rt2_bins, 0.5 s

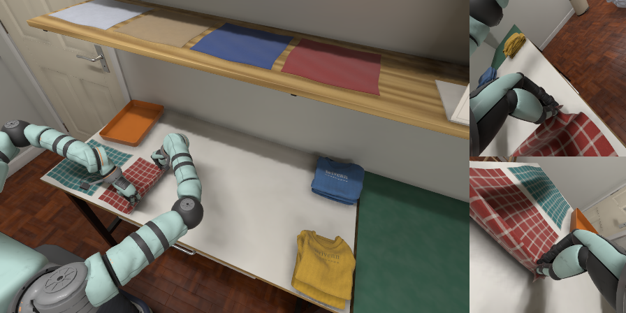R 621 -80 849, 3 -1 -100, 6 100 0, 0, tips 12 31 105, 18 40 105, 3 40 106. L 426 -88 866, 0 0 -100, 1 100 0, 0, tips 12 -35 104, 18 -42 105, 3 -40 105. Base. Camera 119 -574 1641, 64 22 -74, 37 -93 5

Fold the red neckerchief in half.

0 130 146 144 122 123 130 255 128 128 128 128 128 128 128 128 128 128 155 150 128 128 128 255 128 128 128 128 128 128 128 128 128 128 128 128
